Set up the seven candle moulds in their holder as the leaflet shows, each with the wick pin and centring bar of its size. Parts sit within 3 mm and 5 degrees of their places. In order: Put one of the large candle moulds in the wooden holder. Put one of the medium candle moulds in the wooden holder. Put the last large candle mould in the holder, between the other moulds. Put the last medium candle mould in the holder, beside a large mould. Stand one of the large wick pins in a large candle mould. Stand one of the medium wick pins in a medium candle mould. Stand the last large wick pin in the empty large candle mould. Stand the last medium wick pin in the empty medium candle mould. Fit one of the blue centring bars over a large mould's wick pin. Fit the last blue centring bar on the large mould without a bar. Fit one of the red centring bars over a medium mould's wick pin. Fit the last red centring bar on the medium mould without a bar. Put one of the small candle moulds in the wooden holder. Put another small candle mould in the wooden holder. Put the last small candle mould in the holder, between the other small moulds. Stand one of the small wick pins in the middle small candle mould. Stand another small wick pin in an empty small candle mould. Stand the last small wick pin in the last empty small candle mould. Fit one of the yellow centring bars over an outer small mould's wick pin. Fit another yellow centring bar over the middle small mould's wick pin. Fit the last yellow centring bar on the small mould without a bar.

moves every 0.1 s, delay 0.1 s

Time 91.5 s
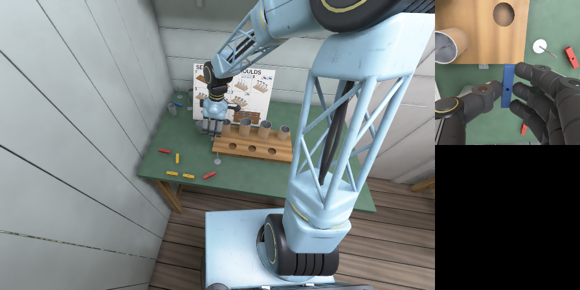C555 R499656384493600493483492402012t500482676i530517678m500517678r470515678e547510314

R557485526e515498497
R555486525500499500500e516500499
R550488522
R542491518
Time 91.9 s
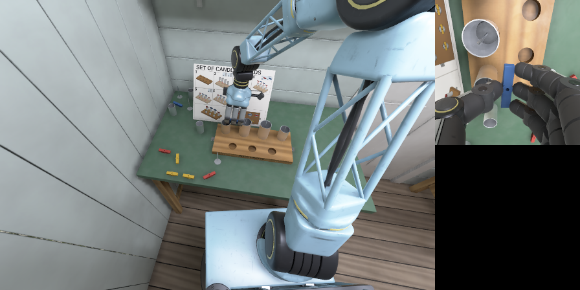C555 R523649395493599493484492402012t500482676i530517678m500517678r470515678e554510312

R528498512
R515504507
R505505502
hold
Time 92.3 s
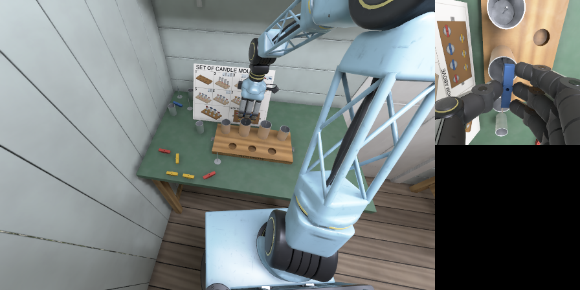C555 R536648401493599493485492402012t500482676i530517678m500517678r470515678e559511314

hold
hold
R501503501499498500500
R502507502499496501500
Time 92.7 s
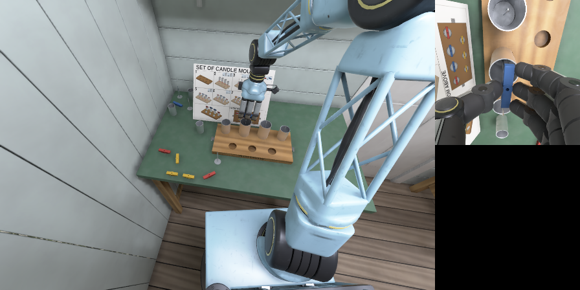C555 R536648401493600493485492401012t500482676i530517678m500517678r470515678e559511315

R501509502499496502500
R500508501
R500509500500500500500
R500511500
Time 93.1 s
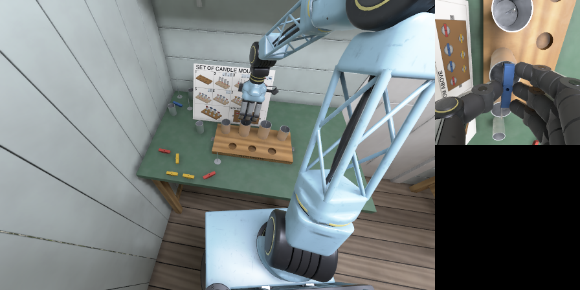C555 R536652401492599491489490401012t500482676i530517678m500517678r470515678e560513318

R500512500
R500511500
R500507499
hold
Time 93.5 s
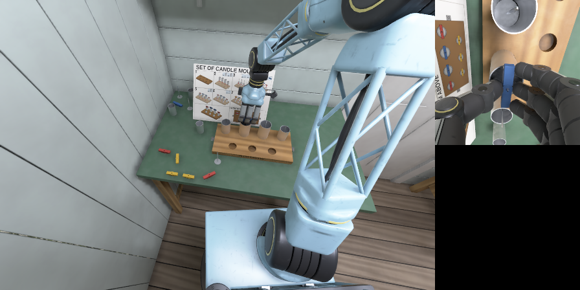C555 R536656401492599491489490401012t500482676i530517678m500517678r470515678e560514321

hold
hold
Rt500504499m500497499r500498499
Rt500501500i500499500m500499500r500499500
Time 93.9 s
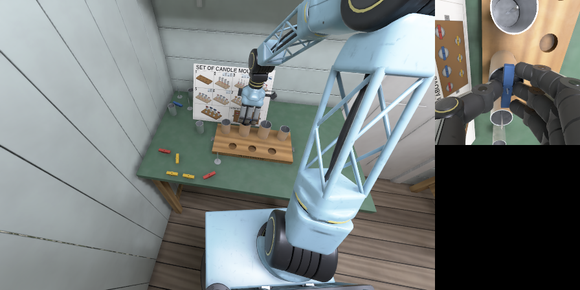C555 R536657401492599491489490401012t500482676i530517678m500517678r470515678e560514320

Rt500499500i500501500m500501500r500501500
hold
Rt500499500i500501500m500501500r500501500
Ri500502500m500501500r500501500
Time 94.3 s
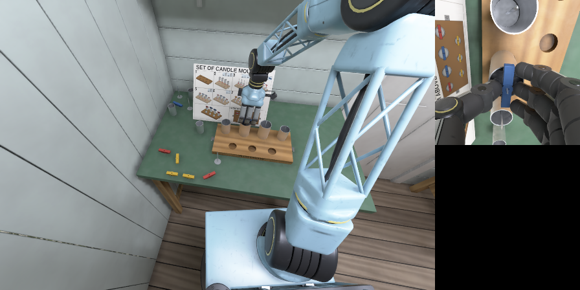C555 R536657401492599491489490401015t500480676i530518678m500518679r470516678e560514320

Rt500497500i500503500m500503500r500503500
Rt500495500i500504500m500504500r500504500
Rt500496500m500504500r500504500
Ri500501500r500504500
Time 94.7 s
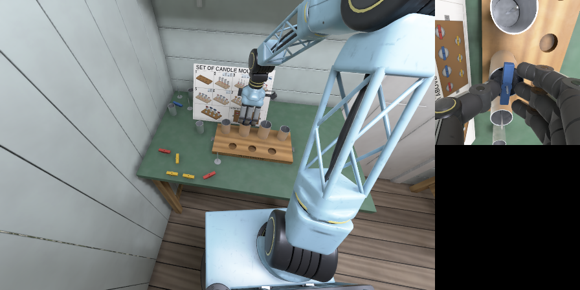C555 R536657401492599491489490401022t500476676i530522678m500521679r470519678e560514320

hold
Rm500500499
hold
R500498500
R500497500
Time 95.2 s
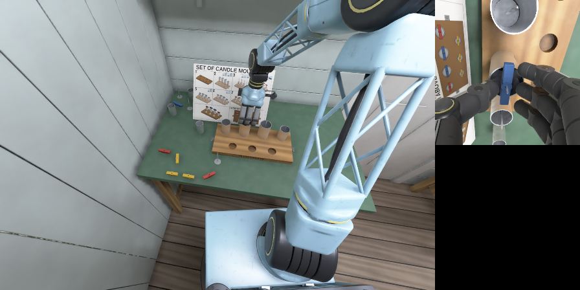C555 R536657401492599491489490401023t500476676i530522678m500522678r470522678e560514320

R500497500
hold
hold
hold
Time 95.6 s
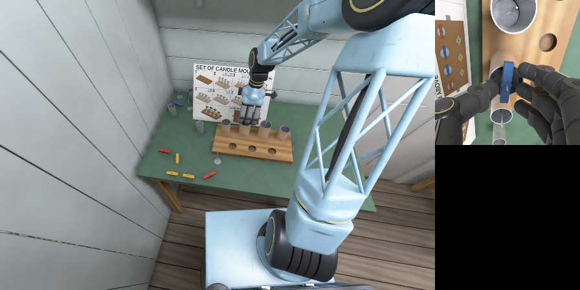C555 R536656401492599491489490401023t500476676i530522678m500522678r470522678e560513320

R501490500
R499482501
R489484503501504500500
R476494506501510500500
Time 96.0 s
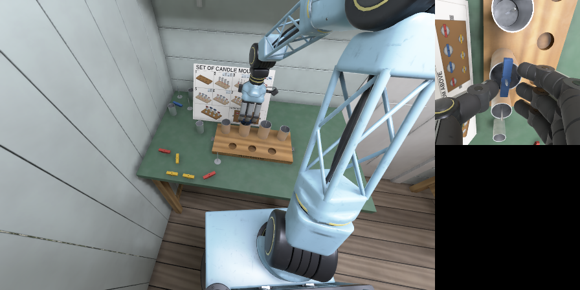C555 R536651401492599492488491401023t500476676i530522678m500522678r470522678e560512318

R460501511502518499500
R450503514503524498500t500499499i500501500m500501500r500502499
R447503514503528498500t500495499i500505500m500505500r500505499
R450503513503530498500t500492500i500508500m500508500r500508500
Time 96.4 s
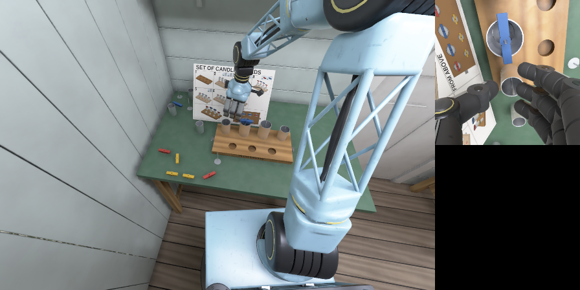C555 R516651407493600498456495410025t500475676i530523678m500523678r470523678e551513321

R454502513503531497500t500489500i500511500m500511500r500511500
R456503514503531497500t500488500i500512500m500512500r500512500
R459503516503531496500t500488500i500512500m500512500r500512500
R461503518503532496500t500488500i500512500m500512500r500512500
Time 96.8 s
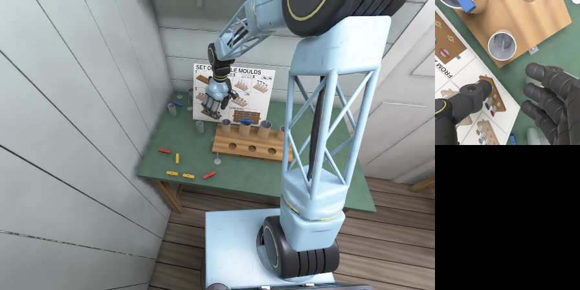C555 R498653413498600503421501439050t500463676i530536678m500536678r470536678e537516325

R462502520502533496500t500487500i500512500m500512500r500512500
R462503521502534496500t500487500i500512500m500512500r500512500e457518514
R464504524501534495500t500489500i500510500m500510500r500510500
R464503526500534495500m500506500
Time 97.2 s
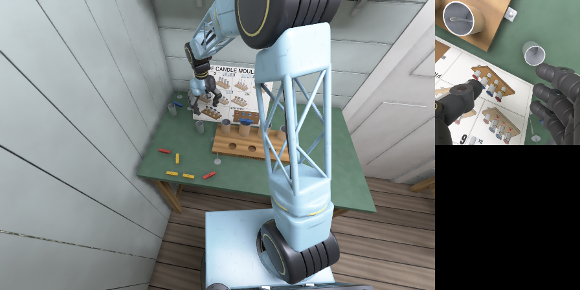C555 R482653422507600504402508483077t500449676i530549678m500550678r470549678e520524331

R467503529499534495500
R468504531499534495500
R468505532499533495500
R470505533498531496500
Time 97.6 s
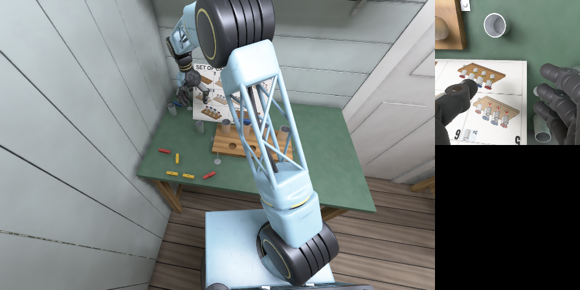C555 R470654433514599498405514527083t500446676i530552678m500552678r470552678e508535339

R474506532498529497500e479548533
R478509529498527498500e483548532
R480512527498526498500
R481515525498524499500
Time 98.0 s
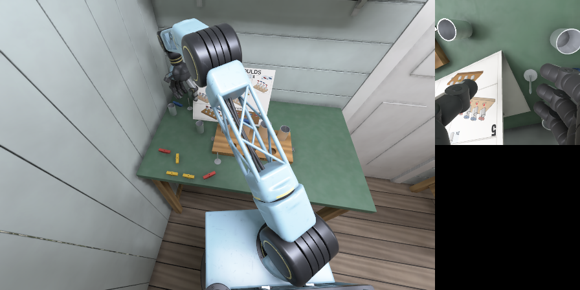C555 R458658447516598487428521566083t500446676i530552678m500552678r470552678e495560356

R483521521497522499500e495554529
R487525519497520499500
R490528516498516500500
R494527510499509501500
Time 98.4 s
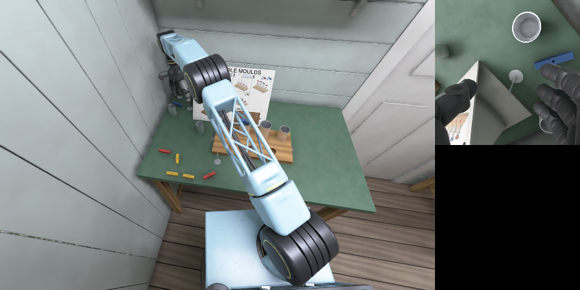C555 R451668454514597479450525583083t500446676i530552678m500552678r470552678e493584366

R499520504500504501500
hold
R500503500
hold
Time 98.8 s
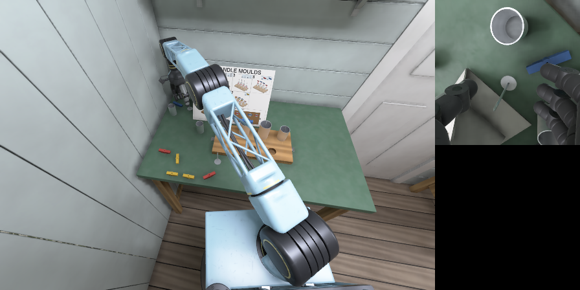C555 R450673456512597478453525585083t500446676i530552678m500552678r470552678e493588368

hold
R501507501
R501515502
R501518502
R500514500
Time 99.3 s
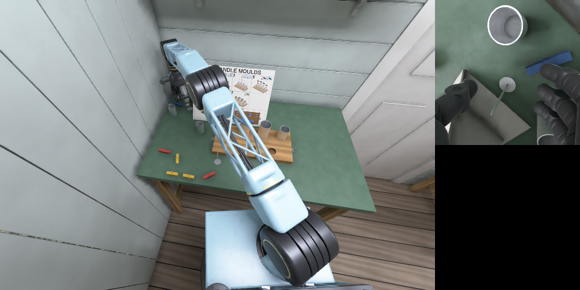C555 R450677456512597478453525585083t500446676i530552678m500552678r470552678e493590369

R502508496
R503504491
R506503485
R507503480499499499500
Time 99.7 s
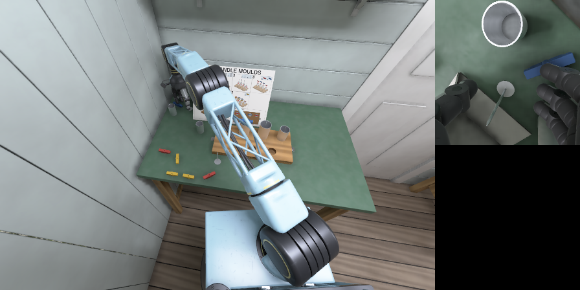C555 R451679455511597479453524585083t500446676i530552677m500552678r470552678e493587368

R508502480
R506502483i500500501
R504503490
R502503496
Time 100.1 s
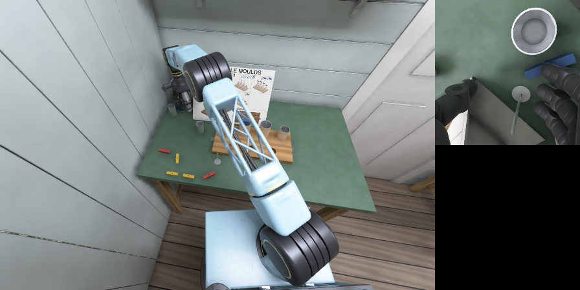C555 R453679448511597479452523585083t500446676i530553677m500552678r470552678e493575364

hold
Ri500499501
R501501499
R501491499
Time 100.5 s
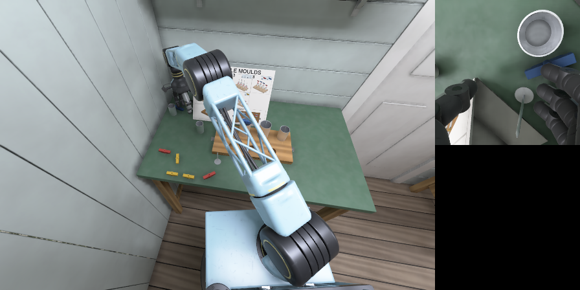C555 R454679447511597479452523584083t500446676i530553678m500552678r470552678e494574363

R501478499500499499500i500499501
R498465501502492503500
R495462502505485506500
R491477506506481509500i500500499
